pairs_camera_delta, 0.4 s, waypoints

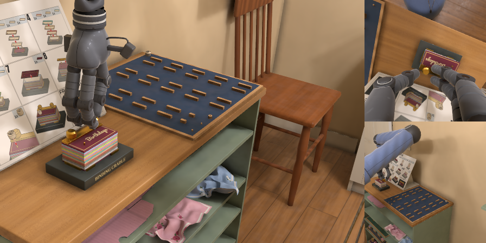R -181 -17 974, -7 88 46, -26 43 -86, 26, tips 0 -25 177, 15 23 178, -15 23 178. Camera 1346, 7 -88 -46

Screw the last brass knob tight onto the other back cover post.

position x=-1 y=+3 z=-5 rotation rx=+3.2 ry=-41.1 rz=-21.5 grip=-1 thumb thumb_x=+0 thumb_y=+0 thumb_z=+0 index index_x=+0 index_y=+0 index_z=+0 middle middle_x=+0 middle_y=+0 middle_z=+0
